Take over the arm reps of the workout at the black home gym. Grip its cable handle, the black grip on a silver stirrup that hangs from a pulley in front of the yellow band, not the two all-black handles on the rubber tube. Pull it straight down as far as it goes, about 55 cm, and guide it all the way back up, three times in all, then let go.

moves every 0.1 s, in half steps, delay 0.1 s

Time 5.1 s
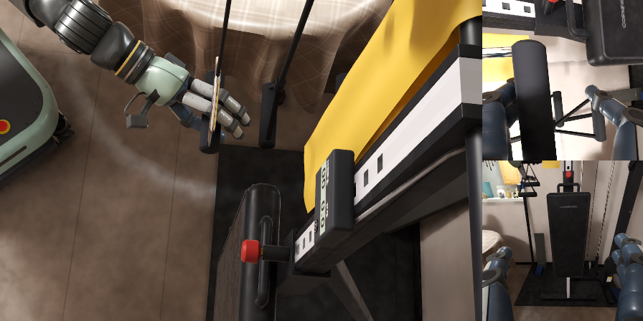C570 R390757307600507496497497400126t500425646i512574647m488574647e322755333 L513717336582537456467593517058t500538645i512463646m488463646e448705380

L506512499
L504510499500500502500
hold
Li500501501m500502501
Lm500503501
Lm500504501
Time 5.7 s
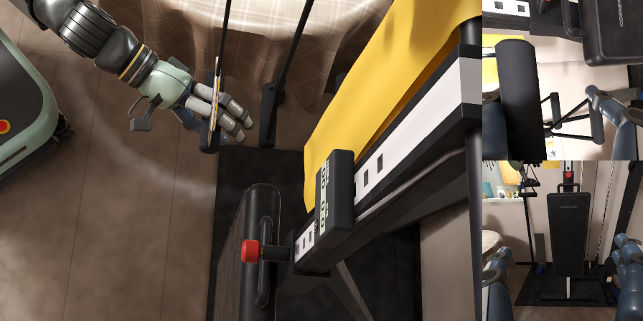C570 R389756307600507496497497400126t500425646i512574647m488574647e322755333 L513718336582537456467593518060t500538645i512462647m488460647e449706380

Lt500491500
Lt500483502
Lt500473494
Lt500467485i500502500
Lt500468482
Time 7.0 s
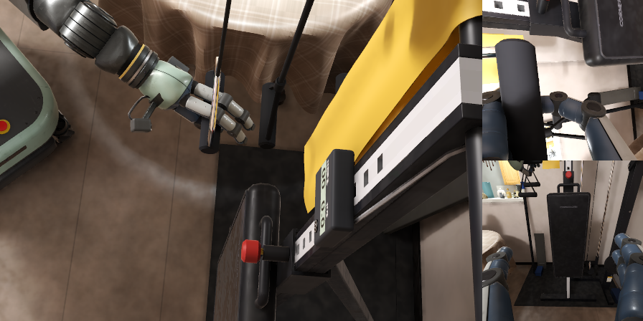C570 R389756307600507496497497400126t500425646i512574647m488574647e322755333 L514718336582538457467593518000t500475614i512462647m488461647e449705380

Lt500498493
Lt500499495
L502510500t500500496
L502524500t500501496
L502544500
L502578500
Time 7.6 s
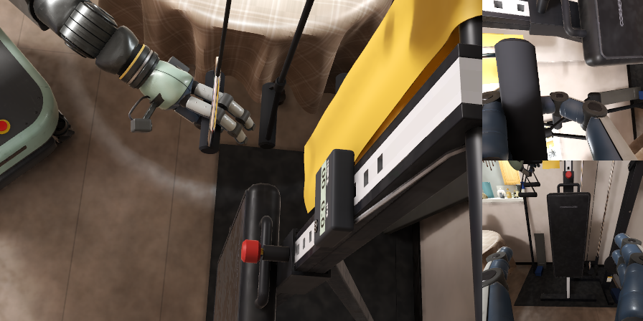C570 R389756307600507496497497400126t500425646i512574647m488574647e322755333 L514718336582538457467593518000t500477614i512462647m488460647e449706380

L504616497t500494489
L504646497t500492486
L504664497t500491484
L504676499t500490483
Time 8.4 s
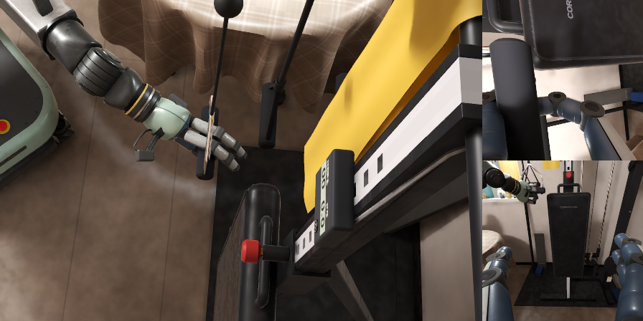C570 R389756307600507496497497400126t500425646i512574647m488574647e322755333 L514756336582539457466592519000t500474612i512458647m488455646e448740381

L504684497
L504682497
L504684499
L504682499
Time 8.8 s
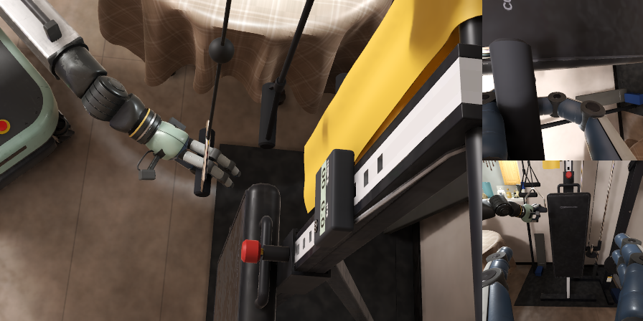C570 R389756307600507496497497400126t500425646i512574647m488574647e322755333 L514780336582539457466592519000t500474612i512458646m488455646e448761381

L504682499
L504682499
L504682499
L502682500
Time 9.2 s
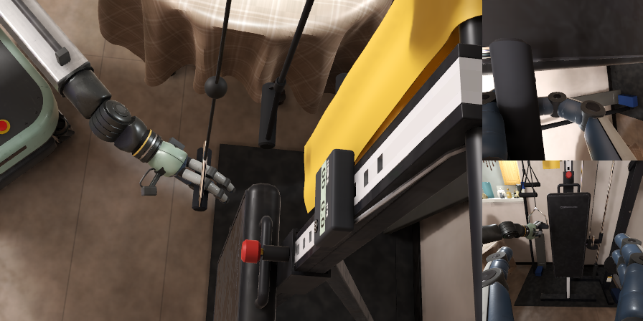C570 R389756307600507496497497400126t500425646i512574647m488574647e322755333 L514805336582539457466592519000t500474612i512458647m488455646e448782381

L502682500
L502682500
L502678500
L502668500
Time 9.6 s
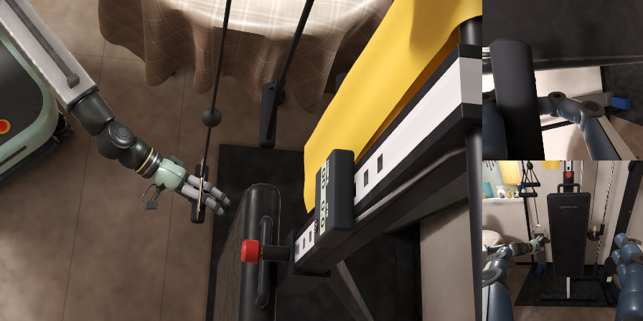C570 R389756307600507496497497400126t500425646i512574647m488574647e322755333 L514829336581539457466592519000t500474612i512458646m488455646e448803380

L504652499
L504628499
L504604499
L502578500
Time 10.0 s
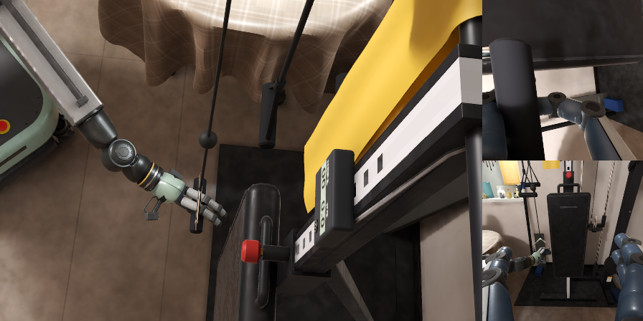C570 R389756307600507496497497400126t500425646i512574647m488574647e322755333 L514850336581539457466592519000t500474612i512458646m488455646e449819380

L504558499
hold
hold
hold
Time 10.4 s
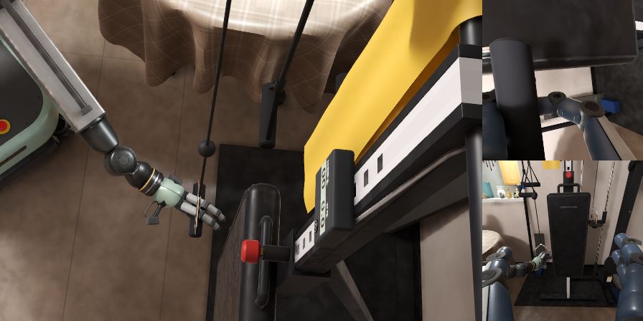C570 R389756307600507496497497400126t500425646i512574647m488574647e322755333 L514856336581539457466592519000t500474612i512458646m488455646e449823380

L502518500
hold
hold
L504502499
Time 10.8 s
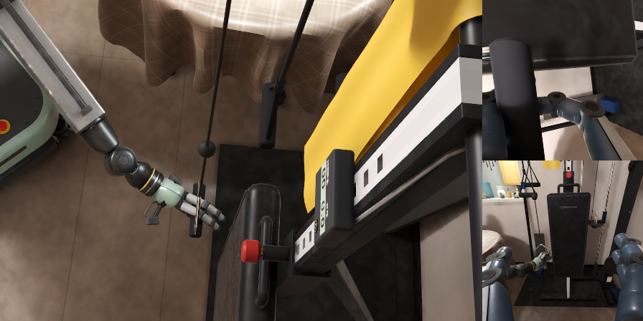C570 R389756307600507496497497400126t500425646i512574647m488574647e322755333 L514856336581539457466592519000t500474612i512458646m488455646e449823380

L504480499
L504446499
L504410499
L504382499
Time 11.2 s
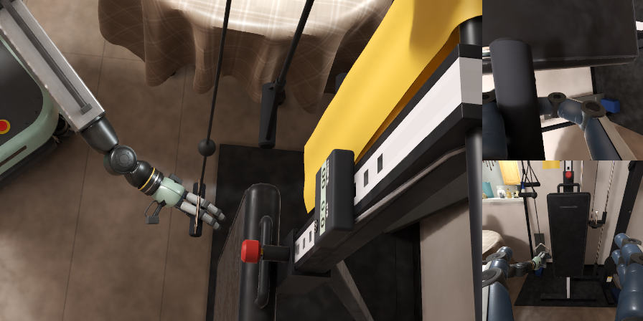C570 R389756307600507496497497400126t500425646i512574647m488574647e322755333 L514852336581539457466592519000t500474612i512458646m488455646e449817380

L504366499
L502354500
L502350500
L502348500
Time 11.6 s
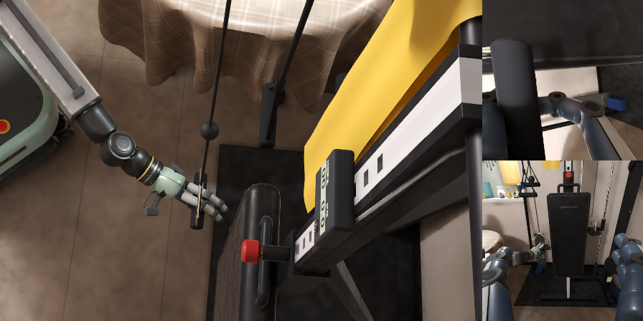C570 R389756307600507496497497400126t500425646i512574647m488574647e322755333 L514830336581539457466592519000t500474612i512459647m488456646e448798381

L504348499
L504348499
L504348499
L504348499
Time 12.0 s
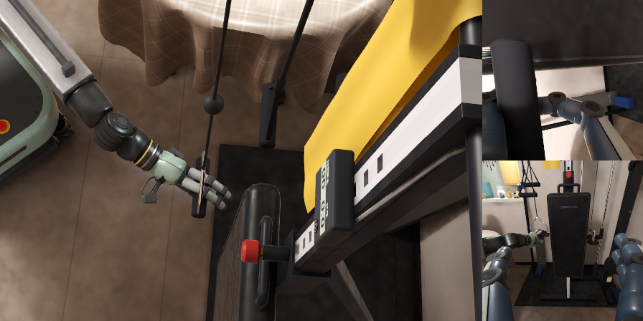C570 R389756307600507496497497400126t500425646i512574647m488574647e322755333 L514805336581539457466592519000t500474612i512459647m488456646e448777381

L504348499
L504350499
L504350497
L504350497
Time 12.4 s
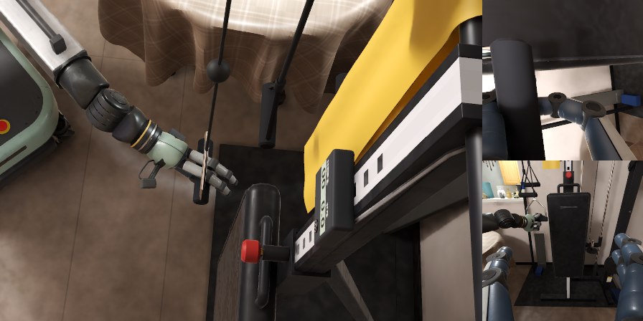C570 R389756307600507496497497400126t500425646i512574647m488574647e322755333 L514780336581539457466592519000t500474612i512459647m488456646e448756381

L502350498
L502350498
L502350498
L504350497
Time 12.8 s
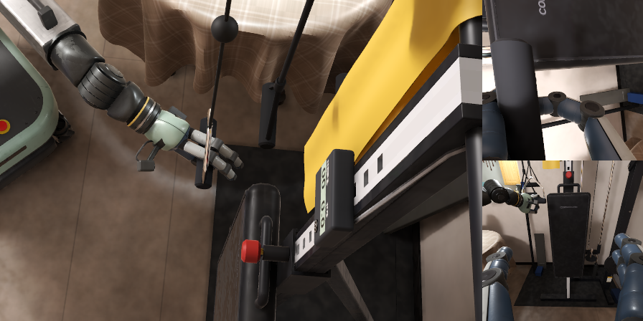C570 R389756307600507496497497400126t500425646i512574647m488574647e322755333 L514756336582539457466592519000t500474612i512459647m488456646e448735381

L504352497
L504362497
L504378497
L504402497
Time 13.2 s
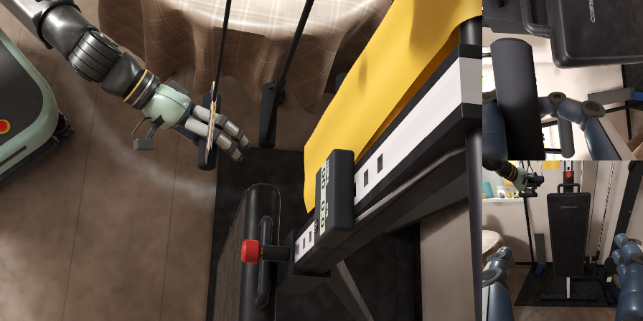C570 R389756307600507496497497400126t500425646i512574647m488574647e322755333 L514732336582539457466592519000t500474612i512459647m488456646e449715380

L504426497
L504452497
L504476497
L504508497
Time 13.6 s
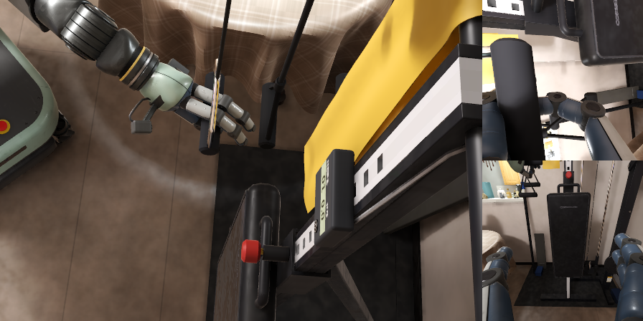C570 R389756307600507496497497400126t500425646i512574647m488574647e322755333 L514719336581539457466592519000t500474612i512459647m488457646e449705379

L502532498t500500495
L502568498t500502497
L502608498t500503498
L502646498t500502497
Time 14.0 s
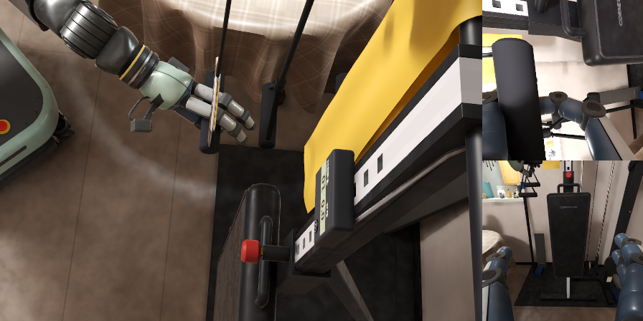C570 R389756307600507496497497400126t500425646i512574647m488574647e322755333 L514721336582538457466592518001t500477613i512460647m488457646e449710380

L504666497t500500495
L504678499t500497492
L504682499
L504684499t500494490
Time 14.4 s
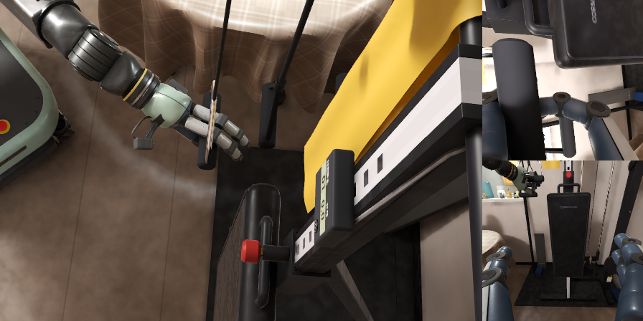C570 R389756307600507496497497400126t500425646i512574647m488574647e322755333 L514742336581538457466592518002t500478611i512460647m488457646e448729380

L502684500t500492485
L502684500t500489482
L502684500t500488479
L502684500t500488480
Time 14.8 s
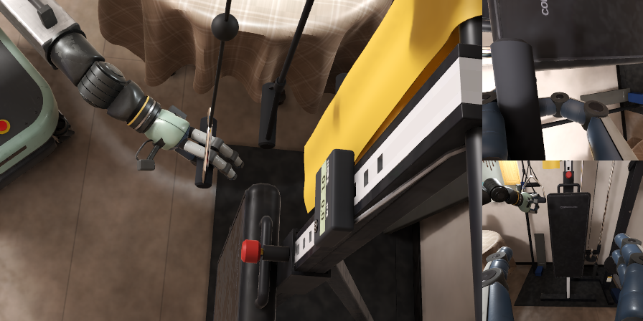C570 R389756307600507496497497400126t500425646i512574647m488574647e322755333 L514767336582539457466592519002t500476611i512459647m488455646e448750381

L502684500t500489481
L502684500t500491483
L502684500
L504682499
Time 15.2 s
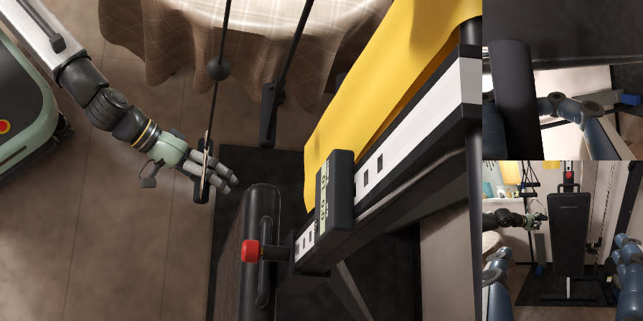C570 R389756307600507496497497400126t500425646i512574647m488574647e322755333 L514795336581539457466592519001t500474611i512457646m488454646e448771381

L504682499
L504682499
L502682500
L502682500
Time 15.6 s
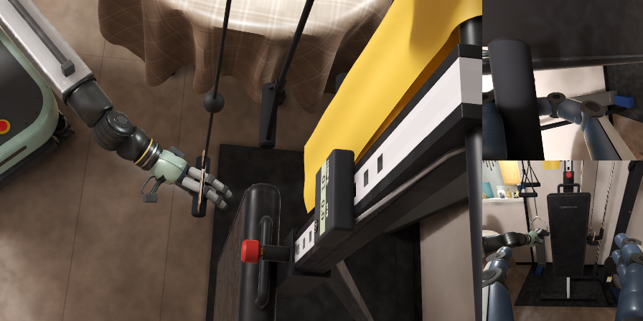C570 R389756307600507496497497400126t500425646i512574647m488574647e322755333 L514817336581539457466592519001t500473611i512457646m488454646e448792381

L502680500
L502670500
L502654500
L502630500
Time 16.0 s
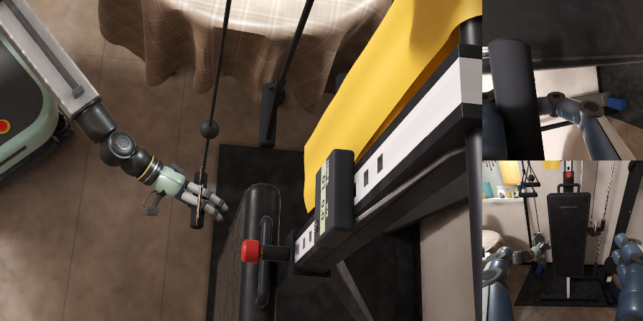C570 R389756307600507496497497400126t500425646i512574647m488574647e322755333 L514844336581539457466592519001t500473611i512457646m488454646e449812380

L502604500
L502578500
L502556500
L502538500
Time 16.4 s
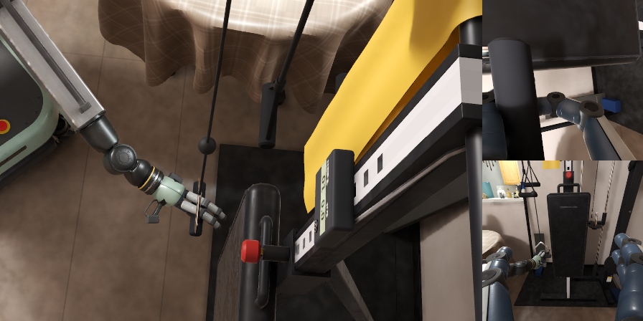C570 R389756307600507496497497400126t500425646i512574647m488574647e322755333 L514855336581539457466592519000t500473611i512457646m488454646e449822380

hold
hold
hold
L504500499
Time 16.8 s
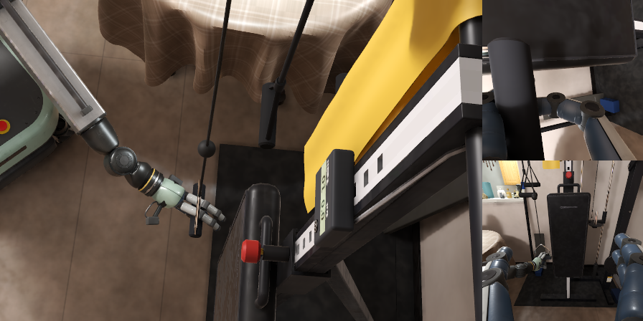C570 R389756307600507496497497400126t500425646i512574647m488574647e322755333 L514857336581540457465592519000t500473611i512457646m488454646e449823380

L504480499
L504446499
L502410500
L502382498
